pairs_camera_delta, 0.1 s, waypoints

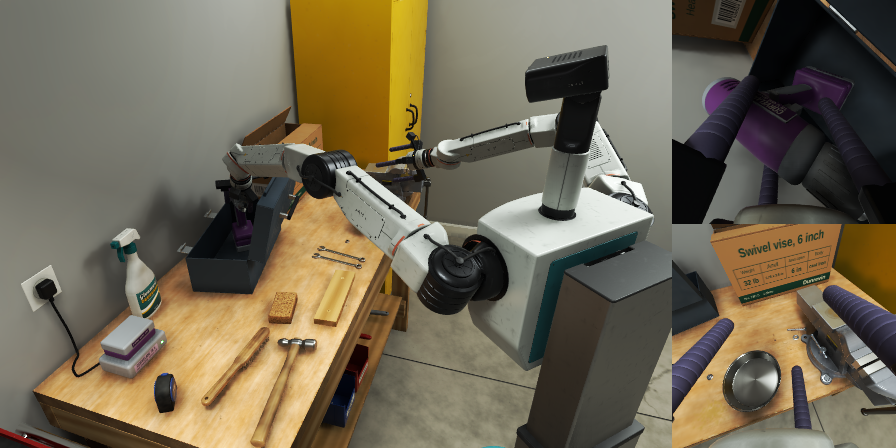R 196 -218 1714, -76 6 65, 22 -91 34, 116. L -320 -83 1578, -16 42 89, 64 74 -23, 80. Camera 873, -3 -87 -49

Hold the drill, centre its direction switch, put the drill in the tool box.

R: position x=-1 y=+0 z=+0 rotation rx=-0.1 ry=-0.3 rz=-0.2 | L: position x=-1 y=+1 z=-1 rotation rx=-0.2 ry=+0.0 rz=+0.0 grip=+27
